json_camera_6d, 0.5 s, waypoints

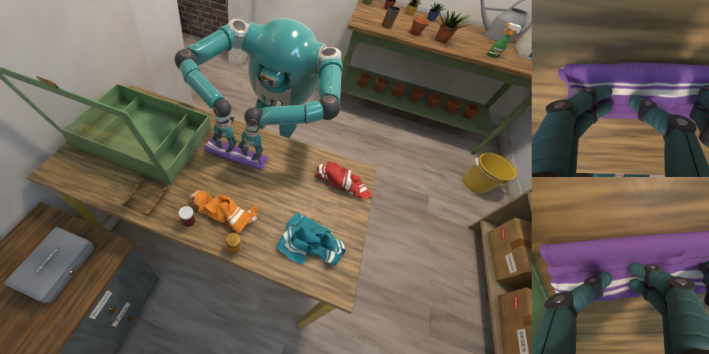R -194 -142 1286, -8 57 82, 93 34 -14, 20, tips 0 -19 145, 12 18 146, -12 18 146. L -73 -105 1272, -10 57 81, -93 -34 13, 20, tips 0 19 145, 12 -18 147, -12 -18 146. Base. Camera 1021, 9 -57 -81
{"right": {"position": [-0.194, -0.142, 1.286], "rotation": [0.362, -0.749, 0.555, 0.929, 0.343, -0.143], "gripper": 0.020, "thumb": [0.000, -0.019, 0.145], "index": [0.012, 0.018, 0.146], "middle": [-0.012, 0.018, 0.146]}, "left": {"position": [-0.073, -0.105, 1.272], "rotation": [-0.353, 0.744, -0.567, -0.931, -0.343, 0.129], "gripper": 0.020, "thumb": [0.000, 0.019, 0.145], "index": [0.012, -0.018, 0.147], "middle": [-0.012, -0.018, 0.146]}, "base": [0.000, 0.000, 0.000]}

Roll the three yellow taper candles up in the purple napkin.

{"right": {"position": [-0.204, -0.120, 1.270], "rotation": [0.361, -0.747, 0.558, 0.929, 0.343, -0.142], "gripper": 0.021, "thumb": [0.000, -0.019, 0.145], "index": [0.012, 0.019, 0.146], "middle": [-0.012, 0.018, 0.147]}, "left": {"position": [-0.083, -0.083, 1.257], "rotation": [-0.352, 0.742, -0.571, -0.931, -0.343, 0.129], "gripper": 0.021, "thumb": [0.000, 0.019, 0.145], "index": [0.012, -0.018, 0.147], "middle": [-0.012, -0.018, 0.147]}, "base": [0.000, 0.000, 0.000]}
